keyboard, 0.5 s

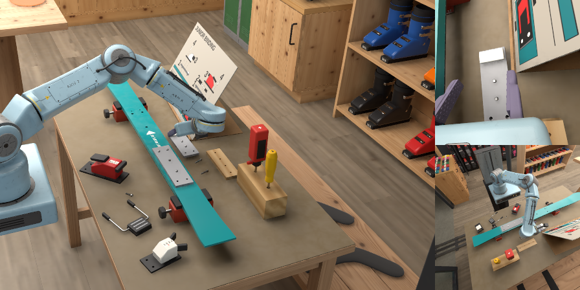R -38 1007 1636, -33 64 70, 90 -1 43, 72. Base. Camera 1069, 3 55 84, 100 -5 0

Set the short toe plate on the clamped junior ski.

> a2 f34 s1
